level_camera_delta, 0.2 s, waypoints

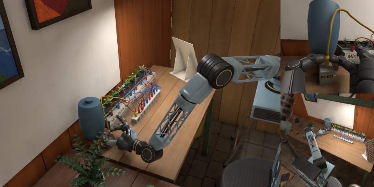R -196 856 1069, -80 0 61, 61 -2 80, 9, tips 0 -18 157, 30 94 176, 0 14 159, -30 95 176. Base. Camera 1750, -2 51 86, 100 3 0

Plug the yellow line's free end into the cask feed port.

R500504499500500500491t500512494i500500500m500480488r500500500 B500500500
